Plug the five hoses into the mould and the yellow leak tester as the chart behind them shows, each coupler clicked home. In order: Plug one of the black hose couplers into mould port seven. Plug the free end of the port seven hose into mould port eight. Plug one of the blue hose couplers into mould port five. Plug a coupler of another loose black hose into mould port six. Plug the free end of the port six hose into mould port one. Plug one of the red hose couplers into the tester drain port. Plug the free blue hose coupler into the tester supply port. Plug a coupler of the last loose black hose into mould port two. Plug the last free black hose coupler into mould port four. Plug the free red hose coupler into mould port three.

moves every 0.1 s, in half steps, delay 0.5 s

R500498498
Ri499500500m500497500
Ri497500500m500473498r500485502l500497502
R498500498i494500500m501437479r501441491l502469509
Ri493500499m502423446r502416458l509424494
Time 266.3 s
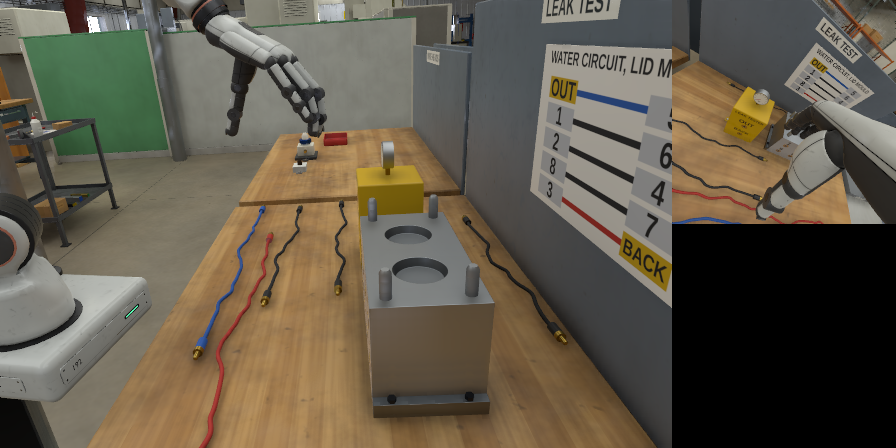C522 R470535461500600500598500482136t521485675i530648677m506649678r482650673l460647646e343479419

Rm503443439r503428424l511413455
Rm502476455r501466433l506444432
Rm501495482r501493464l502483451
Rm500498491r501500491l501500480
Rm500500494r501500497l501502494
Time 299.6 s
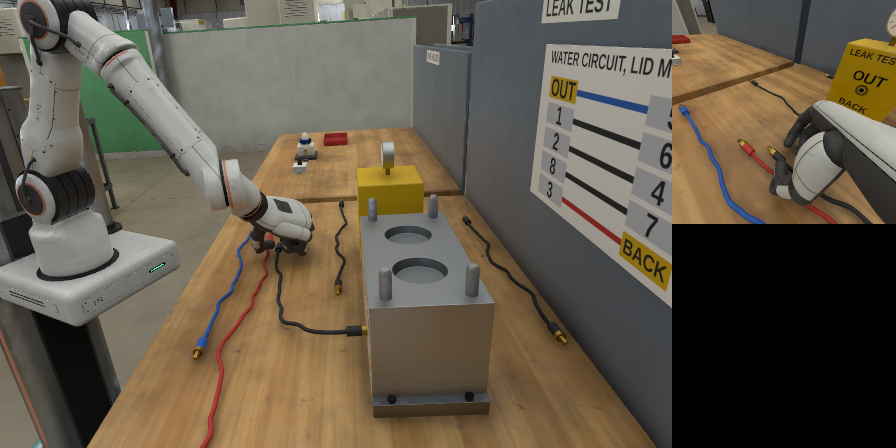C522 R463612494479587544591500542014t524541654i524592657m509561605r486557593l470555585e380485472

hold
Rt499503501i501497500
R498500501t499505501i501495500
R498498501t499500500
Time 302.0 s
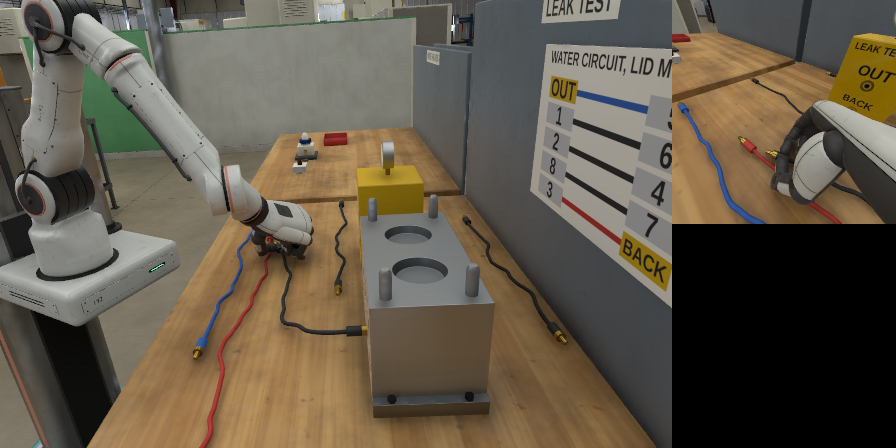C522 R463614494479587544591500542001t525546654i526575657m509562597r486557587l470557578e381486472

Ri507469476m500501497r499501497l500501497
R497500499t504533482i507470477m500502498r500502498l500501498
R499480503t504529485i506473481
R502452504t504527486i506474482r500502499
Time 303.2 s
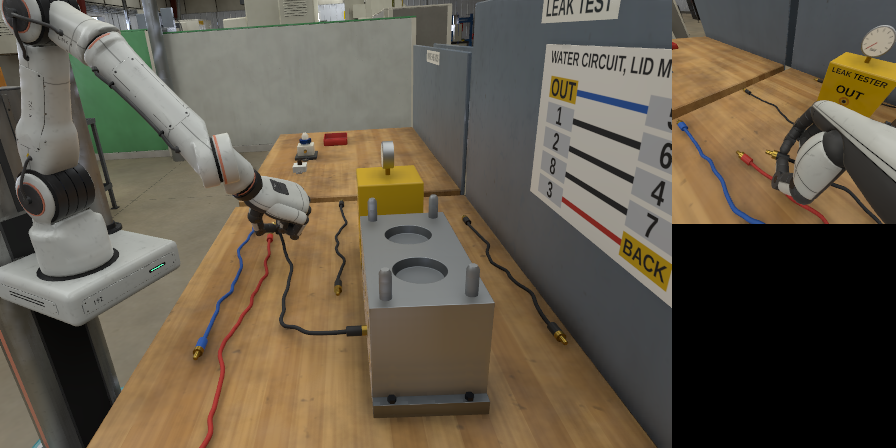C522 R464597486483588545596505527001t524547655i526575658m509564589r486561579l469559572e367481476

R501494367489568510500
R501496376488562508500
R501498380489560505500
R502500386489556501500
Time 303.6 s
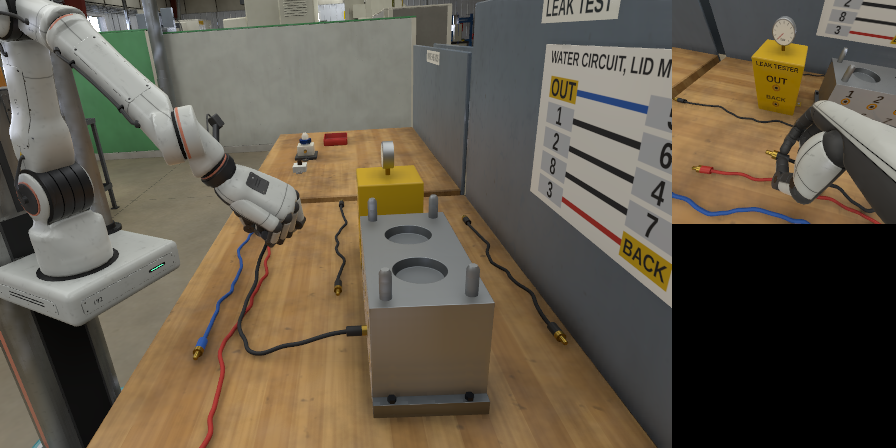C522 R465590459495589545596517476001t524547656i526575658m509564588r486561579l469559572e357479478

R503504388493554499500
R504506392495552498500
R506508395494550496500
R509510401493548494500
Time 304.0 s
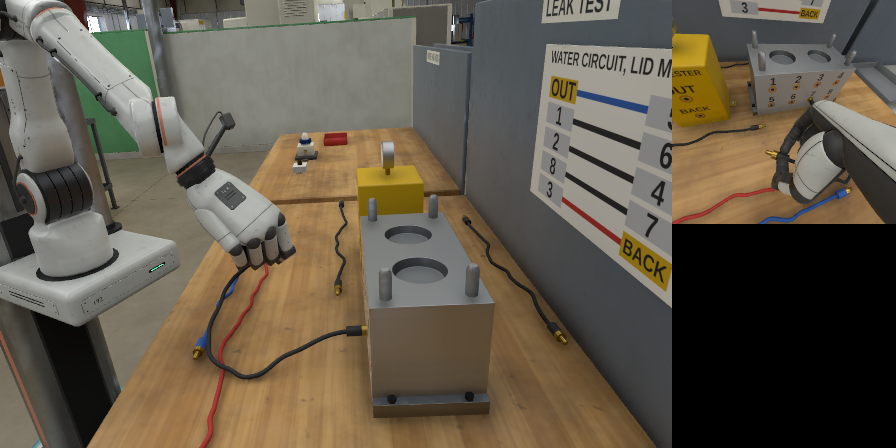C522 R466589431511591539571520433002t524547656i526575658m509564588r486561579l469559572e356479477

R513514405495546494500
R520518411497544493500
R533526416498540492500
R546534428498534492500
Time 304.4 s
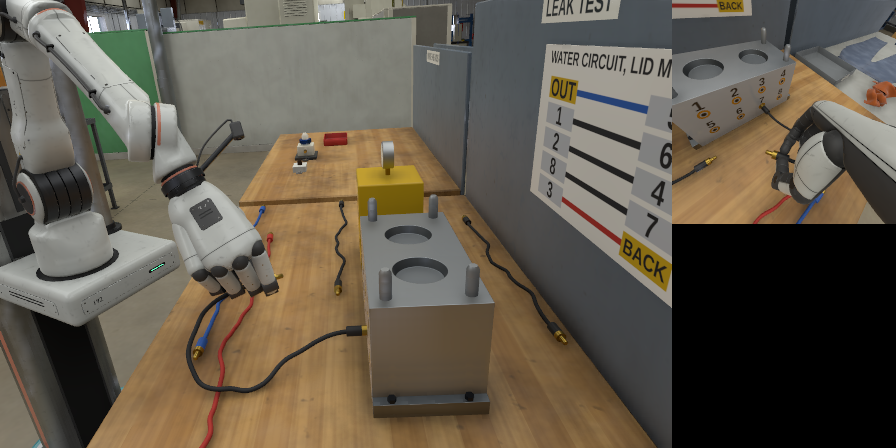C522 R468590406526592530541518410002t524547656i526575658m509564588r486561579l469559572e361480472

R562546449497524493500
R574550474496514495500
R569540492
R551522500
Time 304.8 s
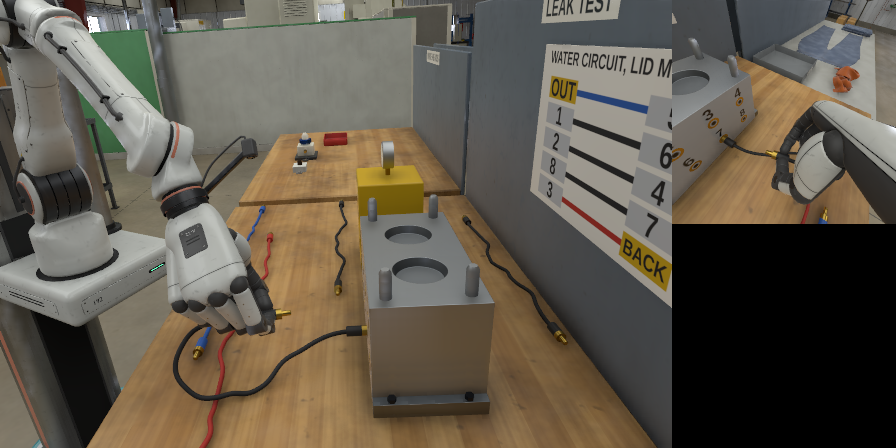C522 R474594386539590519510516402002t524547656i526575658m509564588r486561579l469559572e370483464

R526508503
hold
hold
hold
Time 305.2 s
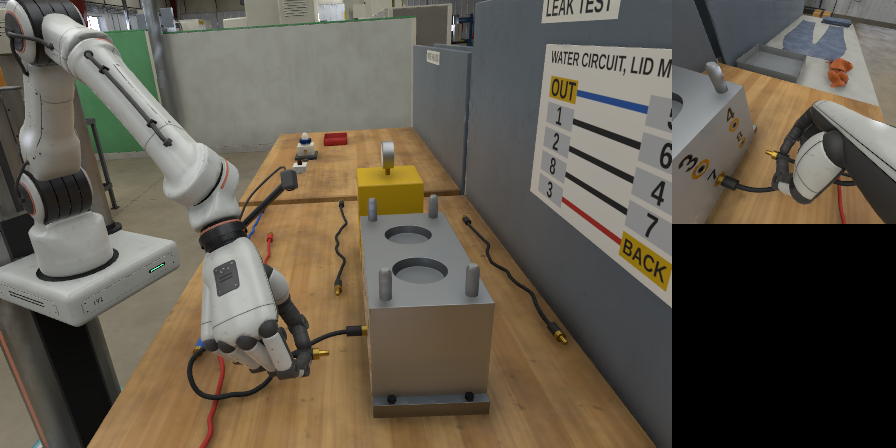C522 R488604378544589513499515401002t524547656i526575658m509564588r486561579l469559572e384491456

hold
hold
hold
hold
